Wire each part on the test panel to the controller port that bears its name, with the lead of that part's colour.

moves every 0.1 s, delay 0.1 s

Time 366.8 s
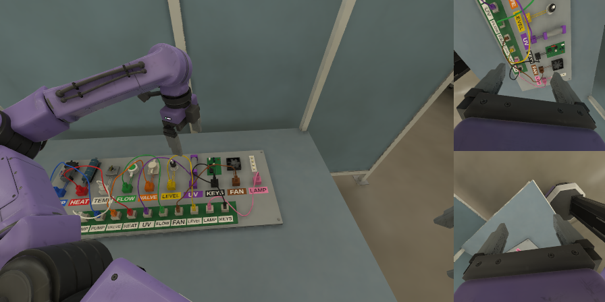C547 R610599283499600500459500409094e633561204 L473599354503600500540499591094e400560313

L495501494500502502500
R503500500
R500500501500500499500
hold
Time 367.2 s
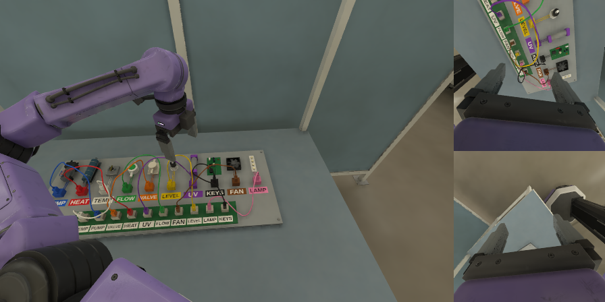C547 R617599280500600500457500410094e633563199 L471600350500600501544500590094e398561312

hold
hold
hold
R500500500
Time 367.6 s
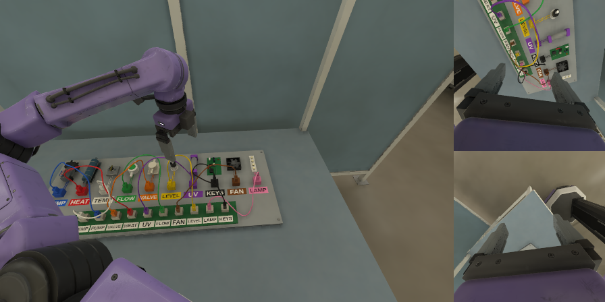C547 R617599280500600500457500410094e633563200 L471600350500600500544500590094e398561312

hold
hold
hold
hold
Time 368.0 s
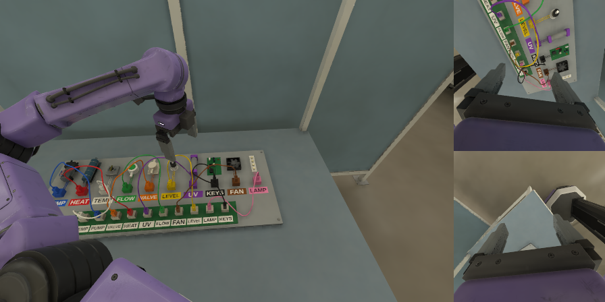C547 R617599280500600500457500410094e633563199 L471600350500600500544500590094e398561312

hold
hold
hold
hold
